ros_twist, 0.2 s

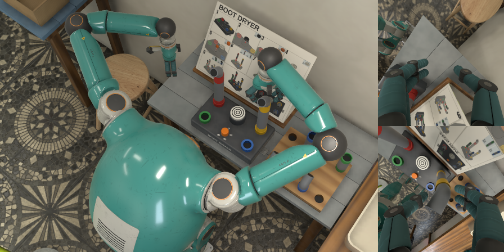R 438 -118 299, 3 0 -100, 72 -70 2, 52, tips 0 -34 145, 12 34 146, -12 36 146. L 412 288 152, 0 -1 -100, 76 65 -1, 50, tips 0 34 145, 12 -33 146, -12 -33 147. Base. Camera -292 -485 1701, 31 32 -89, 63 -77 -6

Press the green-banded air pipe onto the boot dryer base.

right_twist: {linear: {x: 0.008, y: -0.027, z: 0.179}, angular: {x: 0.00, y: 0.00, z: 0.39}}
right_gripper: {position: 0.042}
right_thumb: {thumb_x: 0.000, thumb_y: 0.005, thumb_z: 0.003}
right_index: {index_x: 0.000, index_y: -0.002, index_z: -0.001}
right_middle: {middle_x: 0.000, middle_y: -0.012, middle_z: -0.001}
left_twist: {linear: {x: 0.000, y: 0.000, z: 0.000}, angular: {x: 0.00, y: 0.00, z: 0.00}}
left_gripper: {position: 0.050}
left_thumb: {thumb_x: 0.000, thumb_y: 0.000, thumb_z: 0.000}
left_index: {index_x: 0.000, index_y: 0.000, index_z: 0.000}
left_middle: {middle_x: 0.000, middle_y: 0.000, middle_z: 0.000}
cmd_vel: {linear: {x: 0.000, y: 0.000}, angular: {z: 0.00}}
